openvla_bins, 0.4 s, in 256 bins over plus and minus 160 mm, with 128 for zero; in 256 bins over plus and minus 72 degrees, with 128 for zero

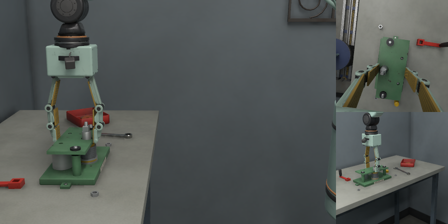R -251 59 1156, 0 97 23, -100 -1 2, 95. Base. Camera 440, 0 -97 -25

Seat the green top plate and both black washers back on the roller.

128 134 129 130 128 129 121 128 128 128
